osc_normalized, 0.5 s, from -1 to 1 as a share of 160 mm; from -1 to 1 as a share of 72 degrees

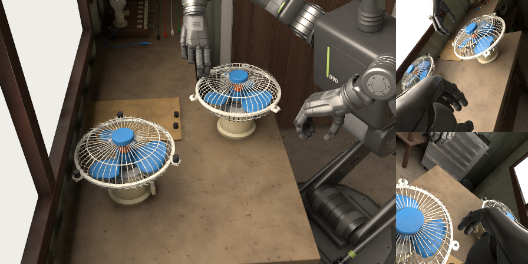R 478 -169 1039, 0 0 -100, 43 90 0, 59, tips 15 10 124, 24 84 125, 6 84 125, -10 40 66, -21 39 59. L 382 197 1032, 0 0 -100, -44 90 0, 25, tips 15 -27 125, 21 -67 125, 5 -66 126, -12 -68 121, -27 -69 109. Base. Camera 997 760 1698, -37 -67 -64, -87 48 -1

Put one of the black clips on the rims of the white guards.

[0.371, -0.193, -0.552, 0.001, 0.006, 0.008, -0.22, 0.000, 0.000, 0.000, 0.000, 0.000, 0.000, 0.000, 0.000, 0.000, 0.000, 0.000, 0.000, 0.000, 0.000, 0.000, -0.002, 0.000, 0.001, 0.000, 0.000, 0.000, 0.48, 0.000, 0.000, 0.000, 0.000, 0.000, 0.000, 0.000, 0.000, 0.000, 0.000, 0.000, 0.000, 0.000, 0.000, 0.000, 0.000, 0.000, 0.000]
